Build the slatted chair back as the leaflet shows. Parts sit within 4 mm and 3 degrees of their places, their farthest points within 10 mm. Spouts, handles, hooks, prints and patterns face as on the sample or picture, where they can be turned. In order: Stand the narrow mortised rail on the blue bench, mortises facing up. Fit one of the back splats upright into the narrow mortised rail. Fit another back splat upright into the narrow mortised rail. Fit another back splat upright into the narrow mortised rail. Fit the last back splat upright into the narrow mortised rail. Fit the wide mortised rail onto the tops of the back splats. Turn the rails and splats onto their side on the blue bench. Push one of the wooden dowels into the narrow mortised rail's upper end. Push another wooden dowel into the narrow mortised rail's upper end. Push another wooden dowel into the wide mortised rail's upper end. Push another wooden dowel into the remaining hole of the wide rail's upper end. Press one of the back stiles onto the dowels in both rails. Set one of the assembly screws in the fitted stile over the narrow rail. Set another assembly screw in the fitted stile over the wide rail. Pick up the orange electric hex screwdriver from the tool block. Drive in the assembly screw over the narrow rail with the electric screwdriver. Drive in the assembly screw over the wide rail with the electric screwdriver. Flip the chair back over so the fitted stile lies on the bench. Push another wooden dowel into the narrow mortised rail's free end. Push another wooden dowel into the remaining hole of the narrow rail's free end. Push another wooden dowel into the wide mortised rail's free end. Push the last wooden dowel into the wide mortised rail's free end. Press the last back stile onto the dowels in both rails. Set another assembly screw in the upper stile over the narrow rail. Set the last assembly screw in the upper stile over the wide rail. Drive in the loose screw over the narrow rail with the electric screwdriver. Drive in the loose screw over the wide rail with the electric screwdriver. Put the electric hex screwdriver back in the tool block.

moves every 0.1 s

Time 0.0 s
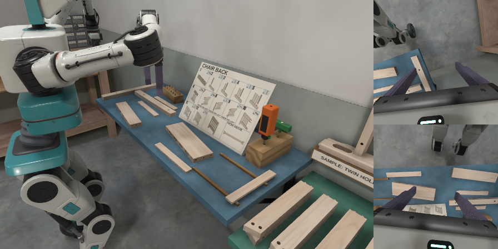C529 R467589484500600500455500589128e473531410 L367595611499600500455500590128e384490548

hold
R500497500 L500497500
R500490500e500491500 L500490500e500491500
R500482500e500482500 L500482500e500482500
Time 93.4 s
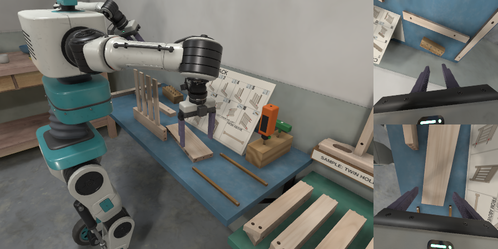C529 R511630448500600500590500544114e508532379 L446570573548579538416528547041e347521581

hold
R500500500
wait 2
R499512500
R498523499
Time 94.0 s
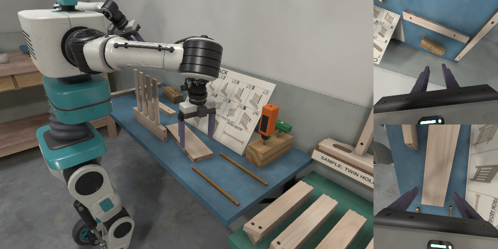C529 R511632448500600500590500545114e509533380 L446570573548579538416528547041e347521581

R498524499
R499518500
R499510500
hold
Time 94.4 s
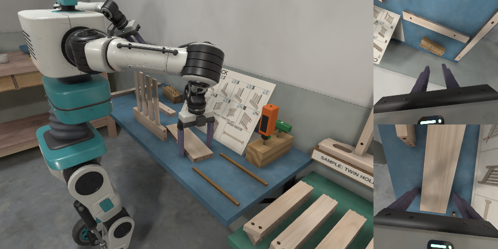C529 R510640448500600500590500545114e510536382 L446570573548579538416528547041e347521581

hold
R501499500500500500460
R501500500500500500460
R500500500500500500460
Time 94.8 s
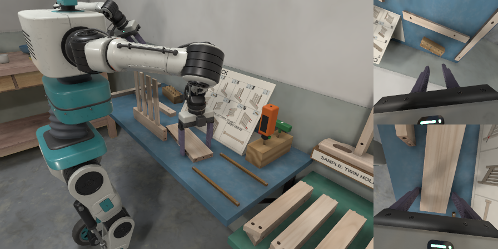C529 R510640448500600500590500545097e510536382 L446570573548579538416528547041e347521581

R499500500500500500460
R500500500500500500460
R500500500500500500490
R500500500500500500490
R500500500500500500490
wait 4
R500485500 L502488494496497499509
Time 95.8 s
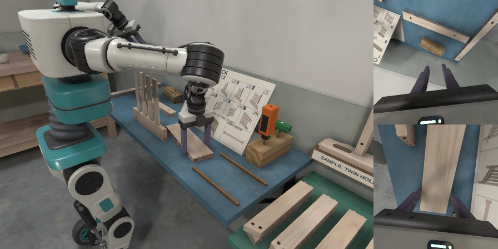C529 R510640447500600499590500544088e510536382 L446570573548580537416529546041e347521581

R500471502501499499500 L505476487491494499500
R502466511505496497500 L507470483488492499500
R504468519509493494500 L507471481487490499500
R507470525511491492500 L508475480486489499500
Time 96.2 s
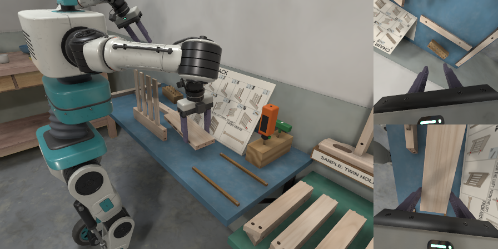C529 R511626453507599508586490551088e508532378 L449557565545585528412537528050e353514581

R510472526511490491500 L509480481486489500500
R513472526511489491500 L510486482486489501500
R515470525510489491500 L510491482486489501500
R515469525510489490500 L510495483486489502500e516490497
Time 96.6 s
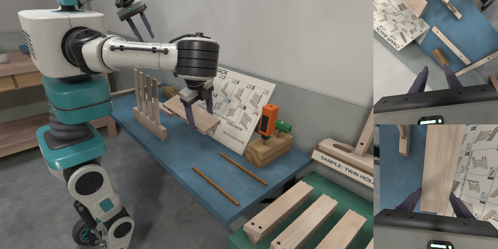C529 R518613464518595525573470561088e506531375 L454551557539590516408539504050e361509580

R514468525509488490500 L511497484486489502500
R512468525509488490500 L511499485486488503500
R511467525509489490500 L512501486487488504500
R509467524509489490500e497492495 L513502486487488504500
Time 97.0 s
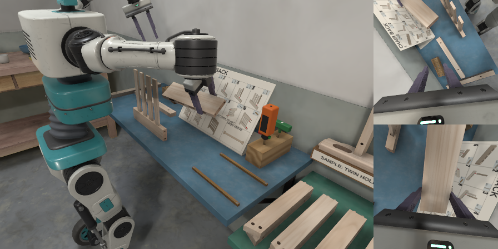C529 R523599475527587541555451568088e505529374 L459551550533594504408533480050e370506579

R508466523509489489500 L513502486487488504500
R505466523509489489500 L514501487488488504500
R503467524508489490500 L515500488488488505500
R502467524508489489500 L516499488488488506500
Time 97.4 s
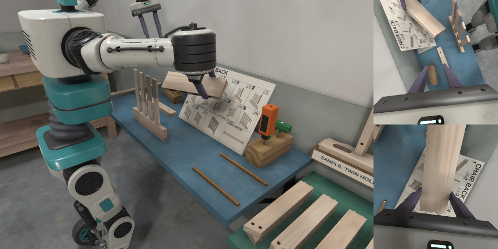C529 R525585486533576556533436569088e505526373 L465551545526596491412519457050e379505577

R500466524509489489500 L517498489489488506500
R497466523509489489500 L517497488489488506500
R495466523508490488500 L518495488489487506500
R494465525509490488500 L520493488490487506500e522495489
